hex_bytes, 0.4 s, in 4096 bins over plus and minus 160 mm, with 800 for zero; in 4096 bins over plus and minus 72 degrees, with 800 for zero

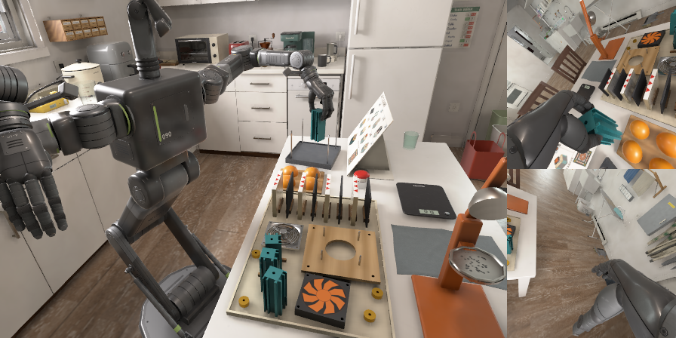R -358 292 438, 0 100 0, 57 0 -82, 96, tips 15 -12 123, 21 106 124, 4 106 125, -13 107 122, -28 104 102. L 230 402 1153, 1 100 -1, -65 1 76, 31, tips 15 -23 124, 24 -68 125, 6 -69 125, -10 -43 56, -22 -42 51. Base. Camera 1452, -3 47 88, 100 6 0

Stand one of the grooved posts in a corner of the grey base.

8008008008008008000008008008008008008008008008008008008008008008003989B77BC7FD802700D57800800800800800800800800800800800800800800800800800800
